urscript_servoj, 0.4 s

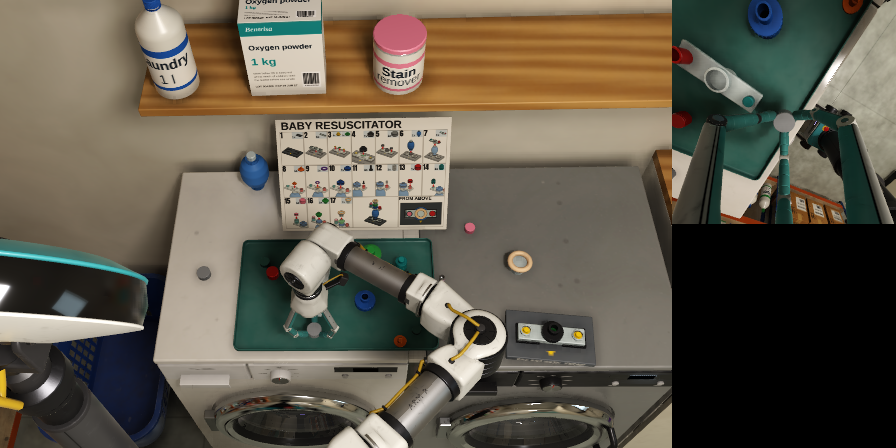R joints 86 49 -90 106 -95 87 58, 471 -159 61, 0 0 -100, -100 1 0, 27, tips 0 -20 198, 17 11 199, -17 10 199. Torso joints 361. Base. Camera -200 -289 1564, 54 5 -84, 3 -100 -4
servoj([1.5077, 0.8599, -1.5662, 1.8567, -1.6545, 1.5217, 1.0065])
rq_move(216)
set_thumb([0.000, -0.020, 0.198])
set_index([0.017, 0.011, 0.199])
set_middle([-0.017, 0.010, 0.199])
set_torso([0.361])
set_base([0.000, 0.000, 0.0000])

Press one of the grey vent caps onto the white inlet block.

servoj([1.5373, 1.0864, -1.5445, 1.8427, -1.6106, 1.5548, 0.8105])
rq_move(237)
set_thumb([0.000, -0.001, 0.192])
set_index([-0.008, -0.004, 0.189])
set_middle([0.008, -0.005, 0.188])
set_base([0.000, 0.000, -0.0002])
